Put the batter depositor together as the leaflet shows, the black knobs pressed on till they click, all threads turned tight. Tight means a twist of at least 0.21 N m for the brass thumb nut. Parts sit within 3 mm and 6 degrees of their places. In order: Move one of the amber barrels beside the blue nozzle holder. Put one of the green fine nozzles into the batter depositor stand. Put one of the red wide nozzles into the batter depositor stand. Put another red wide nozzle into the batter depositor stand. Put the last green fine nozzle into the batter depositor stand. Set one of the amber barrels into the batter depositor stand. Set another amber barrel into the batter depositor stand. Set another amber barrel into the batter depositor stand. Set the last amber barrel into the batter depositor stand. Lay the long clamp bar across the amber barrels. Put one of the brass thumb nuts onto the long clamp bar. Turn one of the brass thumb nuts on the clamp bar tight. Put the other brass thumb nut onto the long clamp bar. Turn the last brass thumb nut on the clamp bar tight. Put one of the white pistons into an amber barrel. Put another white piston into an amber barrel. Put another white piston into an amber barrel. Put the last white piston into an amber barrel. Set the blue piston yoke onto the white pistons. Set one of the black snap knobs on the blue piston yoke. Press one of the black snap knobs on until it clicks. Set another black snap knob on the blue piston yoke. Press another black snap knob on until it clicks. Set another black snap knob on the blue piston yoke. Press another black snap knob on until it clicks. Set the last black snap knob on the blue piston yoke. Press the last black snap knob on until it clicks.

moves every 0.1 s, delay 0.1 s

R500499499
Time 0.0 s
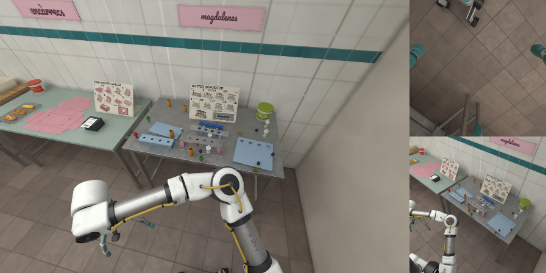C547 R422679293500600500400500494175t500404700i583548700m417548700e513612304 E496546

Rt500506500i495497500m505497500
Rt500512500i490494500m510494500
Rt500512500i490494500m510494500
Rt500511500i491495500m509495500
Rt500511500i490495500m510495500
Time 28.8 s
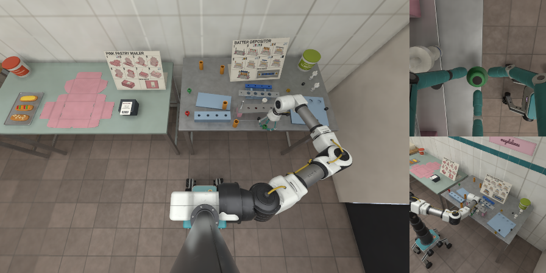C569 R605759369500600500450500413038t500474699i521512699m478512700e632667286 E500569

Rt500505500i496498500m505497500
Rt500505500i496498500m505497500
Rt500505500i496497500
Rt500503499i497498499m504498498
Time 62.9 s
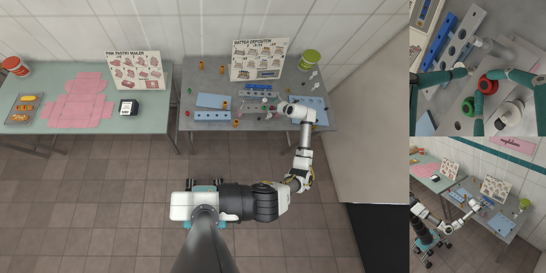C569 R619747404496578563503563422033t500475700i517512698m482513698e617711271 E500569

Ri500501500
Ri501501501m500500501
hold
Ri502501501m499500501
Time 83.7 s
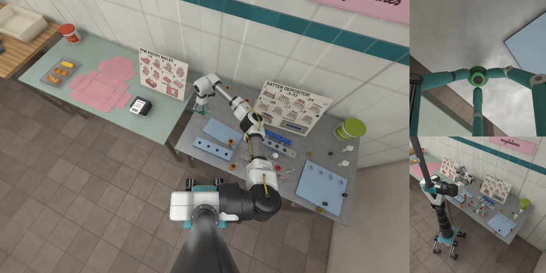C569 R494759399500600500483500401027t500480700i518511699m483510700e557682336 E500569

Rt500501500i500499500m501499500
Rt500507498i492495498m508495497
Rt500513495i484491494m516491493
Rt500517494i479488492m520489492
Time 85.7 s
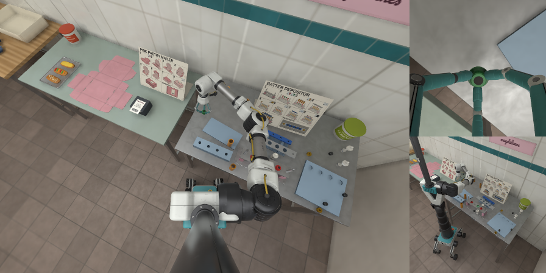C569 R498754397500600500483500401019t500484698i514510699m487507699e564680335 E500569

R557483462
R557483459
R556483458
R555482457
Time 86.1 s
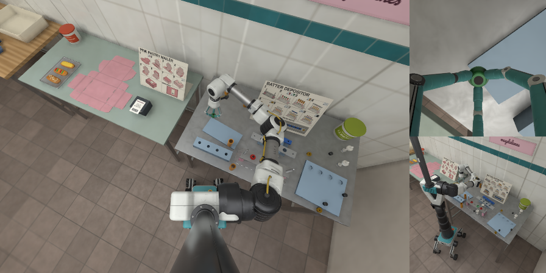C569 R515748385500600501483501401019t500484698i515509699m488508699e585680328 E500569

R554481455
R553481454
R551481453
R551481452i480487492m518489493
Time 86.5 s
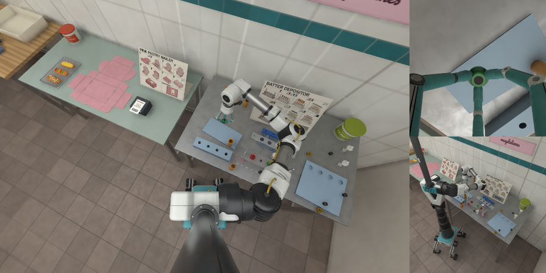C569 R533743372500600501483501401019t500484698i515509699m488508699e604678317 E500569

R549480450
R548480449
R546481447
R545481447
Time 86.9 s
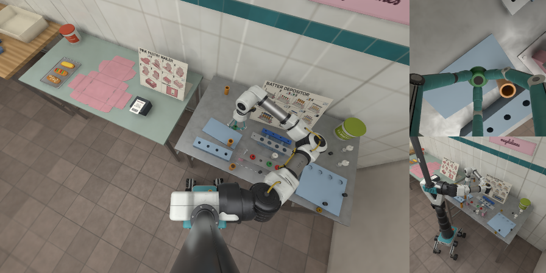C569 R549737356500600501483501401019t500484698i515509699m487507699e620674303 E500569

R544481446
R543481445
R541481443
R540484442
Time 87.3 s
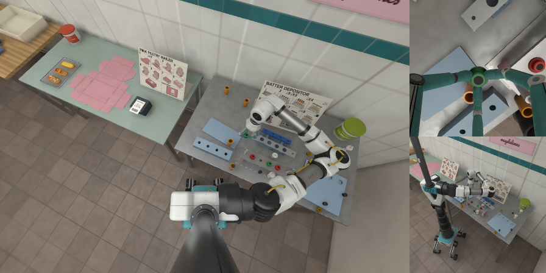C569 R564731339500600501483501401019t500484698i515509699m487507699e633667284 E500569

R538494442
R536506442
R532517446498500500500
R527522452497500500500
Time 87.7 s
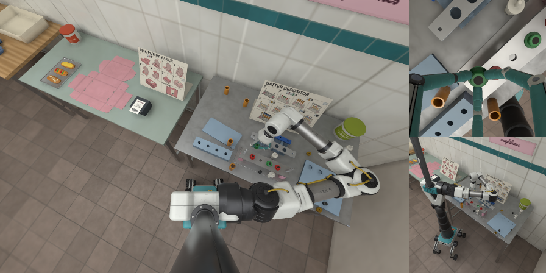C569 R577729321500600501483501401019t500484698i515509699m487507699e641656260 E500569

R519520463
R513515474498500500500
R506508485t500514496m519491493
hold
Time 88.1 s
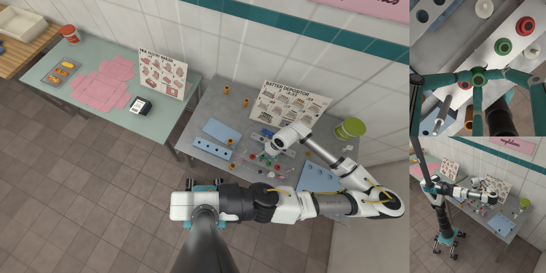C569 R585735308500600498483498401019t500484698i515509699m487507699e642647244 E500569

R500501498499500500500
hold
hold
hold
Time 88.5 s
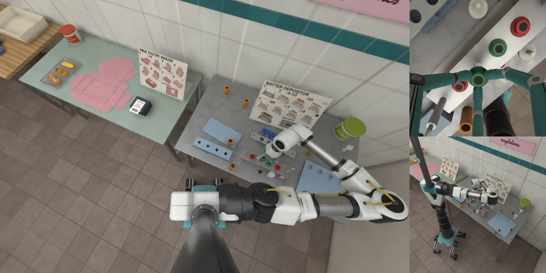C569 R586737306500600497483497401019t500484699i515509699m487507699e642646242 E500569

R499502498501500499500
R499506498
R499511498501500499500
R499515499
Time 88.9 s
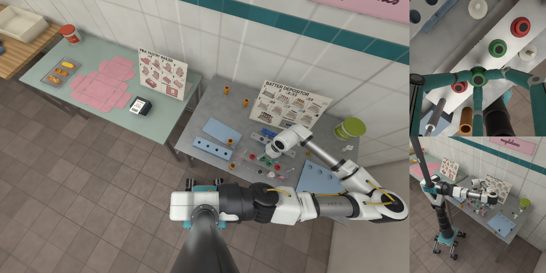C569 R586738306500600498483498401019t500484699i515509699m487507699e642646242 E500569

R499521499
R499524499
R499523499
R499517499
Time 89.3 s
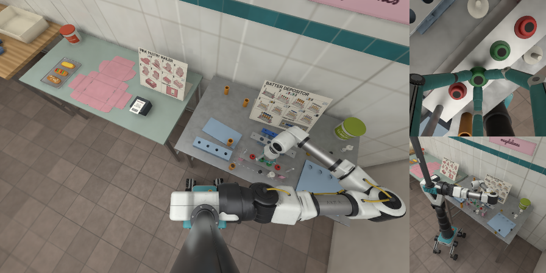C569 R586744306501600498483498401019t500484699i515509699m487507699e642647244 E500569

R499510499
hold
hold
hold
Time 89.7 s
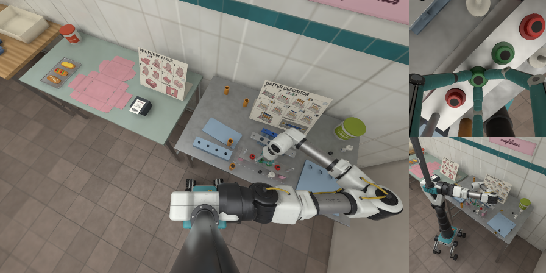C569 R586749306501600498483498401019t500484699i515509699m487507699e642648245 E500569

Rt500511497i485490494m514493495
Rt500504499i495496498m505497498
Rt500499500i501500500m499500500
Rt500499500i501501500m499501500
Rt500498500i501501500m499501500
Rt500498500i502501500m498501500
Rt500494500i505502500m494504500
Rm494504500
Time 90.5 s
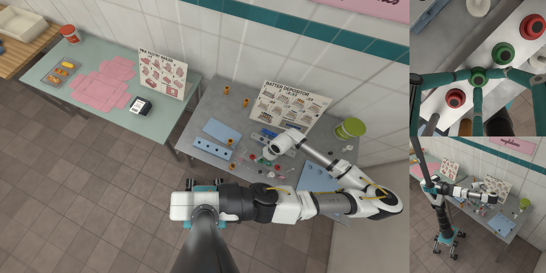C569 R586749306501600498483498401027t500481699i518511699m484509699e642648245 E500569

Rt500496500
hold
Rm499500500
hold
R498497499t500499500
R498492500501500500500
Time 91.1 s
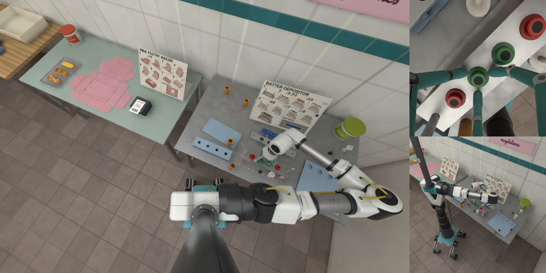C569 R586749306501600498483498401037t500475699i522513699m478512699e642648245 E500569

R498485503t500496500i503502500m497502500
R498479515502500500500t500495500i505503500m495503500
R496477531502500500500
R491484549
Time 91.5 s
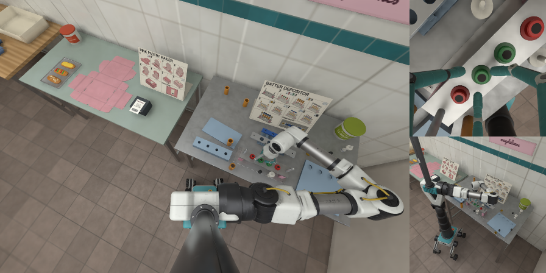C569 R586744309501600499483500401046t500470699i525515699m475515699e642648245 E500569

R486493561
R476500566
R467502564e484539568
R454503554e478536569
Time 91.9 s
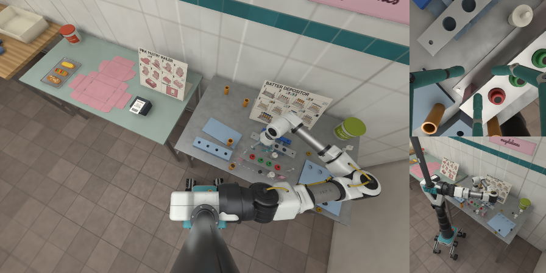C569 R581742328500600500483500401049t500470699i527516699m474515699e641658260 E500569

R443503543e474532566
R433504526e471529561
R429503512
R429503499501500500500
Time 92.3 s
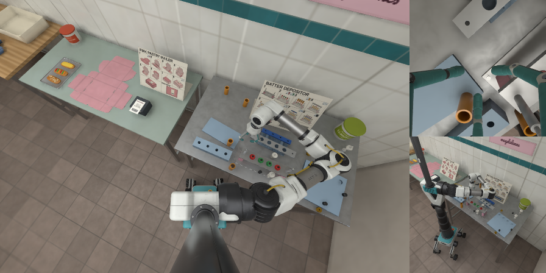C569 R563744341500600500483500401049t500470699i527516699m473515699e632670283 E500569

R435502492
R449502490
R464501492
R480500494
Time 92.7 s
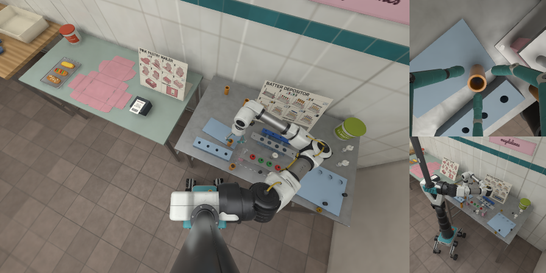C569 R544745340501600500483500401049t500470699i527516699m473515699e623677298 E500569

R490499497
hold
hold
hold
R498503498
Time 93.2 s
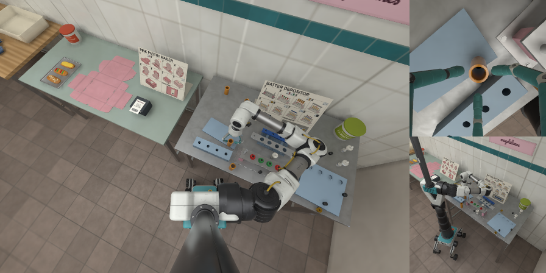C569 R541745339500600500483500401049t500470699i527516699m473515699e620679301 E500569

R498509498
R498516498
R499519498
R499519498
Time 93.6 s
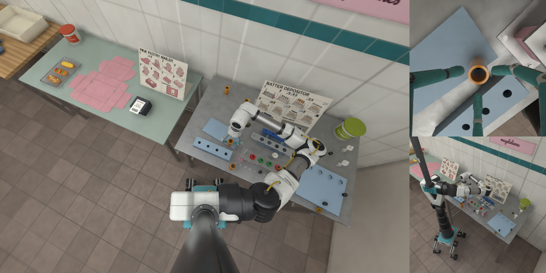C569 R541748339500600500483500401049t500470699i527516699m473515699e620680300 E500569

R499515499500500500500
hold
R499504499
hold
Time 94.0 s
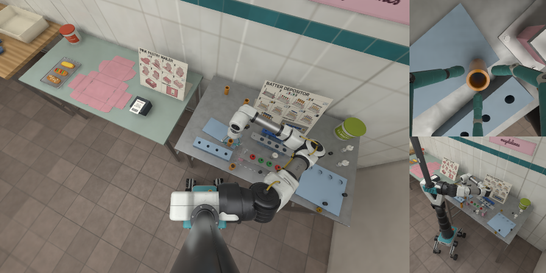C569 R541753339500600500483500401049t500470699i527516699m473515699e620682300 E500569

Rt500502500i498499500m502499500
Rt500504500i494496500m506496500
Ri496498500m504498500
Rt500504500i496498500m504498500
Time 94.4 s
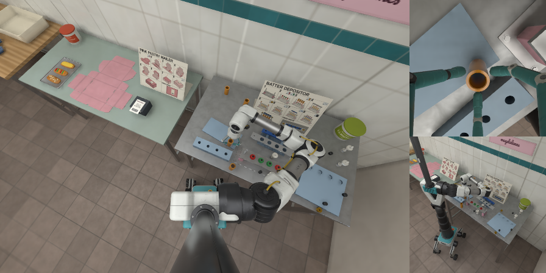C569 R541754339500600500483500401041t500473699i523513699m477513699e620682299 E500569

Rt500504500i497498500m503498500
Rt500504500
Ri496497499m504498499
Rt500507498i489494497m510494497
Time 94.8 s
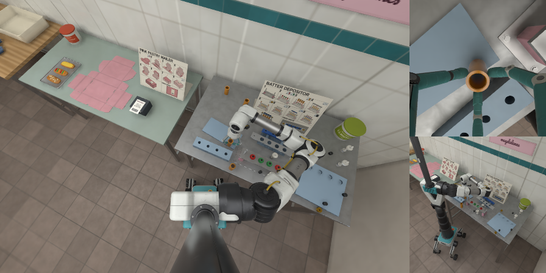C569 R541754339500600500483500401034t500476699i521512699m481511699e620682299 E500569

Ri490494497m508495497
Rt500508497i489493496m509495497
Rt500510497i488492495m512494496
Ri487491495m513493496
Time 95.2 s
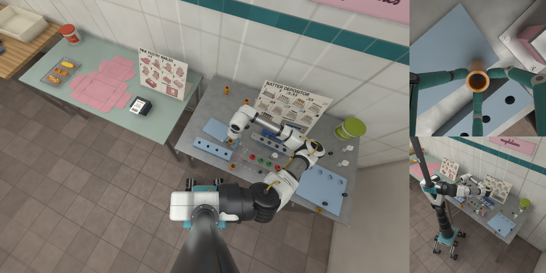C569 R541754339500600500483500401031t500478698i519512699m482510699e620682299 E500569

hold
hold
R499492499
R502485499
R512474497
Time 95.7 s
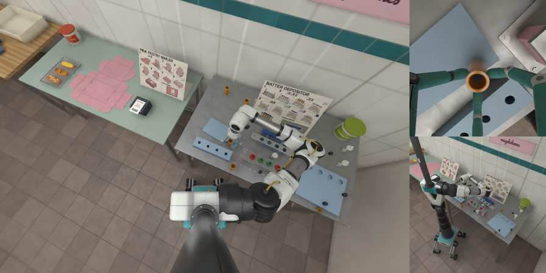C569 R541753339500600500483500401031t500478698i519511699m482510698e620682299 E500569

R525466494
R540461491499500500500
R550458489
R555458486
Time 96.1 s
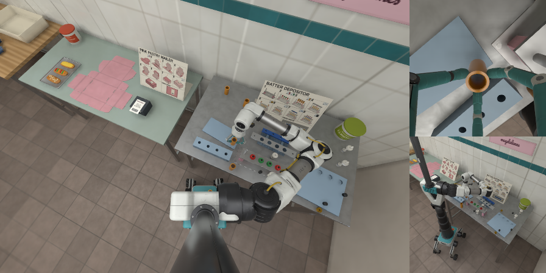C569 R548744337500600500483500401031t500478698i519511699m482510698e625677295 E500569

R556460482
R557465476
R557472470
R556482463
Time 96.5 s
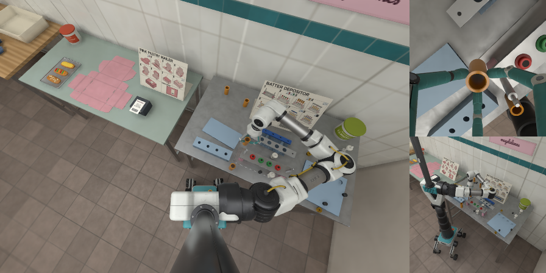C569 R566732332500600500483500401031t500478698i519511699m482510698e635666278 E500569

R554491456
R552497451
R548500448
R542503447e496453415
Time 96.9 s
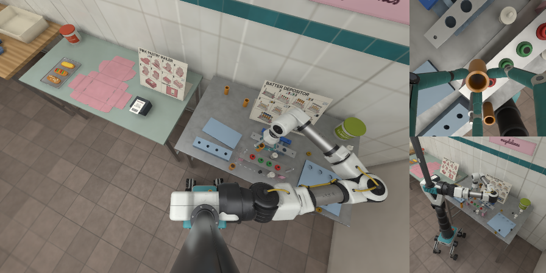C569 R584728320500600500483500401031t500478698i519511699m482510698e642652253 E500569

R534505450499500501500
R525505460
R516504471
R508502484i488490496m513494496
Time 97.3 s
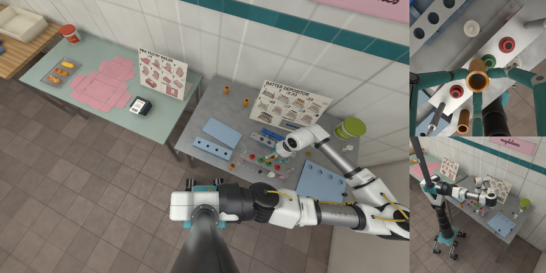C569 R596729304499600499483499401031t500478698i519511699m482510698e640638230 E500569

hold
hold
R499499499
hold
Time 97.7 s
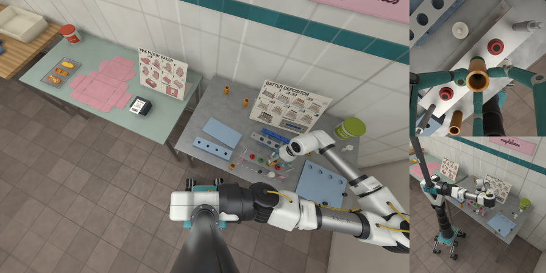C569 R599730300499600499483499401031t500478698i520511699m483510698e638635225 E500569

hold
R498502499i486491495m512493496
R498505499
R498509499
R499510499
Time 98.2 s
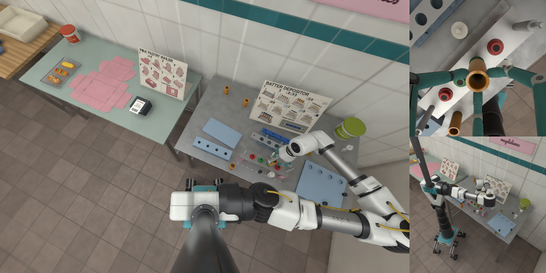C569 R599731300499600499483499401031t500478698i520511699m483510698e638635225 E500569

R499510500
R499509500501500500500
hold
hold
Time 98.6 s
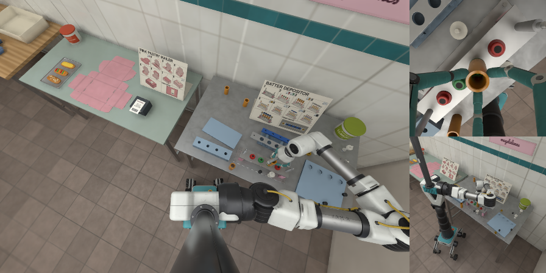C569 R599735300499600499483499401031t500478698i519511699m483510698e639636226 E500569

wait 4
R498499500
hold
hold
Ri486492496m512492496
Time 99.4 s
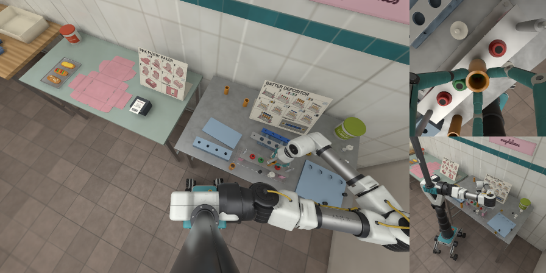C569 R598735300499600500483499401031t500478698i519511699m483510698e639636226 E500569

Rt500505499i493496498m506496498
Rt500499500i500499500m501500500
Ri501500500m500501500
Rt500499500i502500500m499501500
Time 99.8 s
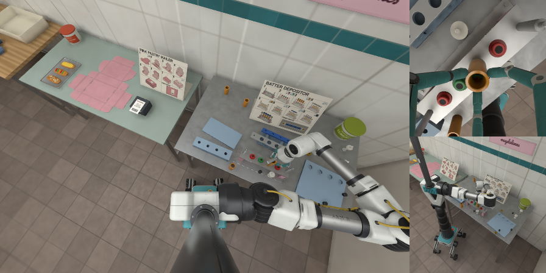C569 R598735300499600500483499401033t500476699i520511699m482510699e639636226 E500569

Rt500498500i502501500m498501500
Rt500497500i502501500m498501500
Rt500495500i504503500m494504500
Ri504503500m494503500
hold
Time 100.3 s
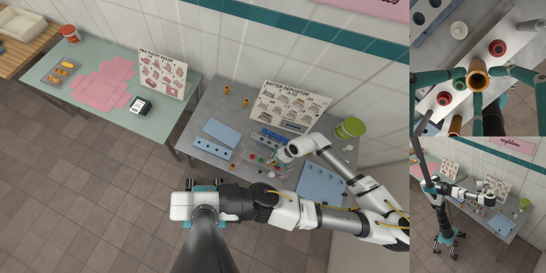C569 R598735300499600500483499401041t500472699i524513699m478513699e639636226 E500569

Rt500499501m498501501
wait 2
R498495500
R498490500
R497480504500499499500
